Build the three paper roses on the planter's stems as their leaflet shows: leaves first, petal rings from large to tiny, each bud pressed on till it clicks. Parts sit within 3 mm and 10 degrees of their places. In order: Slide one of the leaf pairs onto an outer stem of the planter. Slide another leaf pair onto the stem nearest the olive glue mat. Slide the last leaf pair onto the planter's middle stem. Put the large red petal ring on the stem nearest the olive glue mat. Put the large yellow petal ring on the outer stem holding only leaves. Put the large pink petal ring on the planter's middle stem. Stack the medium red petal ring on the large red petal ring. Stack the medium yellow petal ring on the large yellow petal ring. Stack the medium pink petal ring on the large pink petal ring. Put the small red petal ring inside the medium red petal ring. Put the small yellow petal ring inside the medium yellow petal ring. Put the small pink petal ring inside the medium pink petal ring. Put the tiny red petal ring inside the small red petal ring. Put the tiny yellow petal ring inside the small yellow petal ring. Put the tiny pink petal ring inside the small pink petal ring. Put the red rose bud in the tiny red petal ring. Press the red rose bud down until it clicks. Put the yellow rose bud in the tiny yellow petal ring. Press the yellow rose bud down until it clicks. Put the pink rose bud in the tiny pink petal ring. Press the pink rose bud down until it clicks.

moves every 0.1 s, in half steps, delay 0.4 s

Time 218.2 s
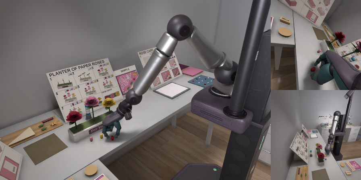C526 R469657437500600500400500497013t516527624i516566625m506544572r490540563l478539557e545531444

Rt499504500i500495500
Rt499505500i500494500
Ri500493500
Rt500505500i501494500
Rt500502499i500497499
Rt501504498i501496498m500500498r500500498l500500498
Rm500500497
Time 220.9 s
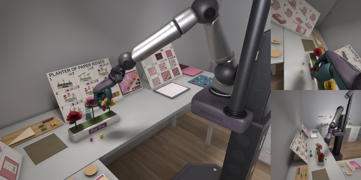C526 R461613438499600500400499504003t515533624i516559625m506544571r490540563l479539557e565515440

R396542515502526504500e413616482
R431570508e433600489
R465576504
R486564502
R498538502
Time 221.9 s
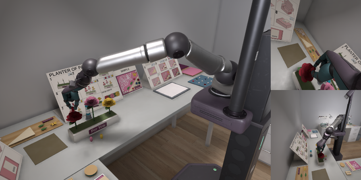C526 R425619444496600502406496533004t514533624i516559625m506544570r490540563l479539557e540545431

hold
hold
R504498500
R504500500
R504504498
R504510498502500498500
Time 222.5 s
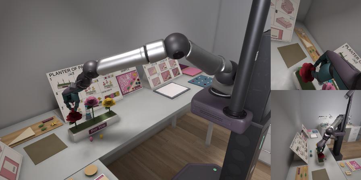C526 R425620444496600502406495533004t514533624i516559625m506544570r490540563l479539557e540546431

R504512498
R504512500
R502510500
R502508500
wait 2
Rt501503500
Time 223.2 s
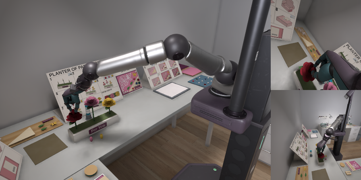C526 R425622444497600503406496533004t514533624i516559625m506544570r490540563l479539557e539547431

hold
hold
Rt500502500i500499500
R504496500t499500500i500501500
Rt500498500i500502500
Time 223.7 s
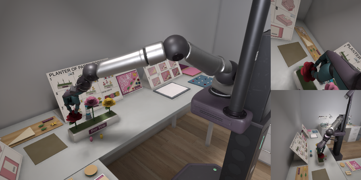C526 R425624444497600503406496533004t515533624i516559625m506544570r490540563l479539557e539547431

hold
Rt500498499
Rt500500499i500502500m500500501
Rm500500502r500500502l500500502
Rt500501500
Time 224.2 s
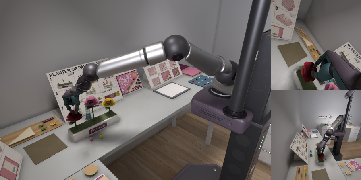C526 R425624444497600503406496533005t515532625i516560626m506544570r490540563l479539557e539547431

Ri499501500m500500502
Rr500500502l500500501
Rt500504500i500495500m500500502
hold
Rt500504500i501495500
Rt501500500i500498499
Rt501506498i501493497m500500499r500500499
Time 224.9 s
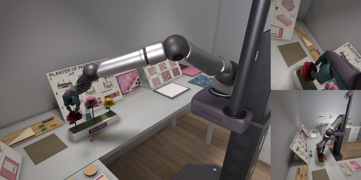C526 R425623444497600503406496533007t515531624i515562625m506544573r490540565l478539559e539547431

Rt501512496i502487495m500500497r500500497l501500497
Rt501516495i502485495
Rt501513496i502488496m500500497r500500497
R502500498t501506498i501495498m500500497r500500497l501501498
R504502498t500505498i501495498m500500497l500501498
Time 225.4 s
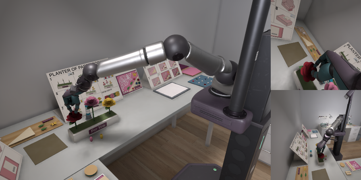C526 R425623444497600503406496533003t515533624i516558625m506544574r490540566l478539559e539547431

R504506498m500500497r500501498
R504508498
R504512498
R506514499
R506516499
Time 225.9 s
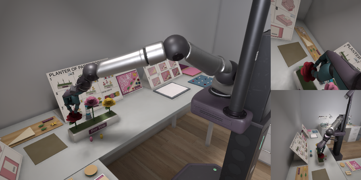C526 R425623444497600503406496533002t515534624i516557625m507544570r490540561l479540555e539547431

R506518499t501507499i501493498
R506518501t502508498i501491497
Rt502509498i501490497m500500499r499501499
R504510500t503509497i502489496m500500498r499501498l500501499
R504506500t503511497i502488496l500501498
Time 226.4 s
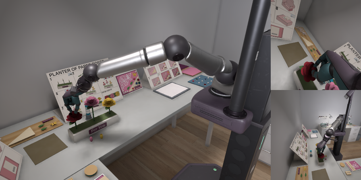C526 R425624444496600503406495533002t515534623i516558625m507544568r491541560l479540554e539548430

R502498500i502486495m500500498r500501498
R502492500t503513496m500500498r500501498
R502490502t503514496i503485495m500500498r500501498l500500499
R502490502
hold
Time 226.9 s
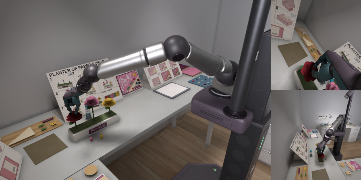C526 R425625444496600503406495533001t514535623i516558625m507544566r490542559l478541553e539548430

Rm500501498r500500499l500501499
hold
hold
hold
hold
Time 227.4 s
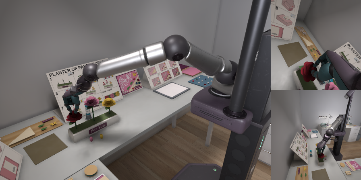C526 R425624444497600503406496533002t515534624i517558625m507544564r490543557l478541552e539547431

R504496500
hold
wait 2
R500498500496500498500t502511497i501489496
R498498502495500493500t501504499i500496499
Rt500499500i500501500
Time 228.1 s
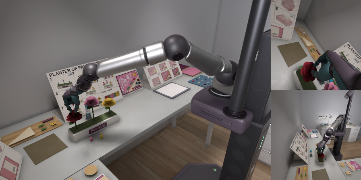C526 R425623444497600503406496533002t515534624i517558626m507546562r490543556l478542551e539547431

Rt500497500i500503500
R502498500498500498500t500496500i500504500
hold
Rt500499500i499503500m500499502r500499502l500499501
R504498500m500499506l501498503
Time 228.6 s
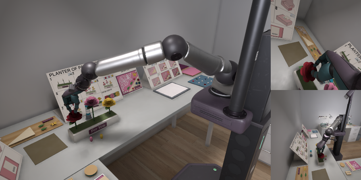C526 R425623444499600501406499533004t515533624i517559626m507546562r490543556l478542551e538548433

Rt500499500r500498506l501498506
Rt500499500i499501500m500499504r500499504l501499503
Rt500505500i500495500m499499507r500499507l501499506
Rt500505500
Ri500494500
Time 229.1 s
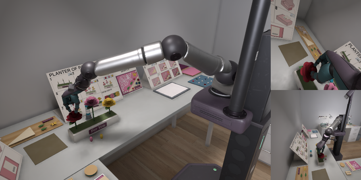C526 R425623444500600500406500533009t515530624i516564626m507544566r490542558l478541553e537548433

Ri500494500l500500501
Rt500499500i501494500
Rt500504499i501495498
Rt500509498i501494497m500500498r500500498l500500498
R504502500t501510497m501500497r500500497
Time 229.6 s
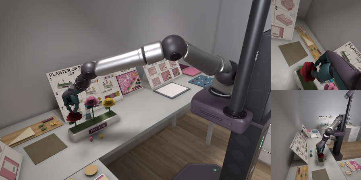C526 R425623444500600500406500533003t515533624i516559626m506543574r490540566l479539560e538548433

R504504498t501510497i501493498l501500497
R504508498t501509498m500500497r500500497
R504510498t501508498r500501498l500501498
R504514500m500500498
R506518501
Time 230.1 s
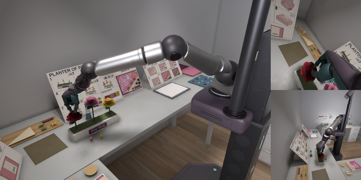C526 R425623444500600500406500533001t515535624i516557625m506543572r490540564l479539558e538548433

R506520501
R506520499
R506520499
hold
hold
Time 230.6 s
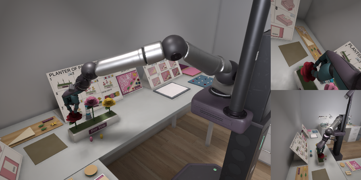C526 R425624444499600500406499533000t515535624i516557626m507543569r490541561l478540556e538548433

R504512500
R504506500
R502500502
R502494502
hold
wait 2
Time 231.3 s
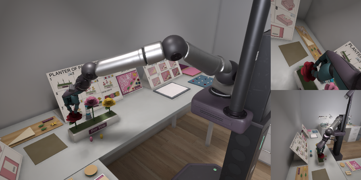C526 R425624444499600500406499533000t515535624i516557626m507543569r490541561l478540556e538548433

R502474500t501506498i500495498
R506448501t500502499i500498499
R520416500502498500500t500498500i500502500
R540402500502494500500t500490501i499511501m500500501r500500501l500500501
R573416498508484499500t500490501i499513501m500500502r500500502l500500502
R601444497512472497500
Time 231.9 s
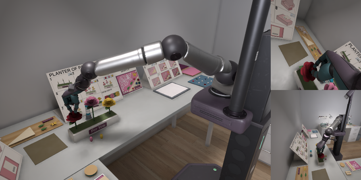C526 R425623444500600500406500533000t515535624i516556626m507543569r490541561l478540556e538548433

R623482493519462496500m500500502r500500502l500500502
R629516494521456496500m500500502r500500502e587414497
R610560492518458498500m500500502
R582596489518460498500m500500502r500500502
R552626488516464500500r500499501l501499501
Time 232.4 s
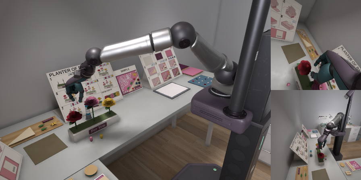C526 R433608444500600503404499527012t515528624i516566626m507543571r490541563l478540557e547534433

R532638485514468500500r500499501
R522640486512472501500
R517630488510474501500
R515608490508478501500
R511582493506484501500
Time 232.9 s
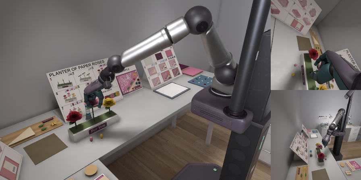C526 R452619443499599516400499499014t515527624i515567626m507543573r490541566l478540559e557524433

R507550495504490500500
hold
hold
hold
hold
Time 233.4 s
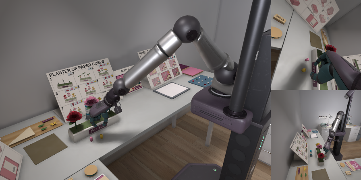C526 R455642441496597522402500483014t515527624i515567626m507543574r490540566l479539559e549532434

R502518500
R502534500
R504544500
R502542500
R502536500
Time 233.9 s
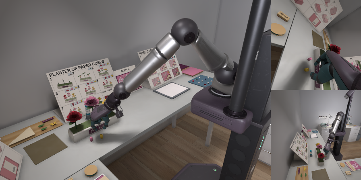C526 R456647440495597524402500480014t515527624i515567626m507543574r490540566l479539559e547533434

R502530500
hold
R502510500
R502502500
hold
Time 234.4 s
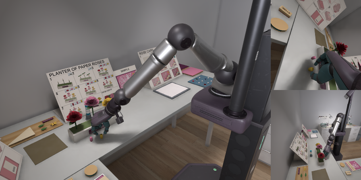C526 R456655440495597524402500480014t515527624i515567626m507543574r490540566l479539559e544538433

hold
Rt500505500i500494500
hold
R502498502i500494500
Rt500504500i501493500
Rt500504500i501494500
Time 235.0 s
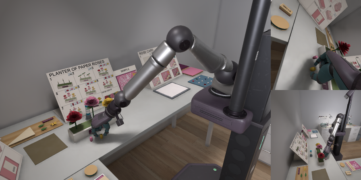C526 R456657440495597524402500480013t515527624i515567626m507543574r490540566l479539559e543540433

Rt500504500i501493500
Rt500502499i500496498
Rt500503499i500496498m500500499r500500498l500500499
Rt500503499m500500498l500501498
Rt500503499m500500497r500500497
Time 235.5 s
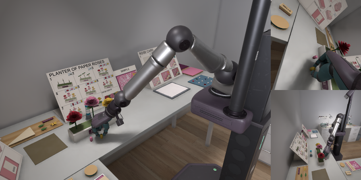C526 R455657440495597524402500480004t515532625i516559626m507543574r490540566l479539559e543539433

Ri500498499r500501498l500500498
hold
hold
hold
R502480500
R502458500
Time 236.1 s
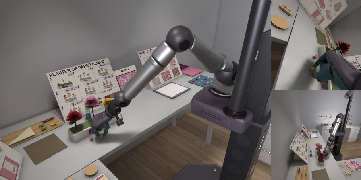C526 R455657441495597524402500480004t515532625i516557625m507543571r490540564l479540558e543539433

R502424500
R502396500
R502372500
R502360500
R504352500
R504352500
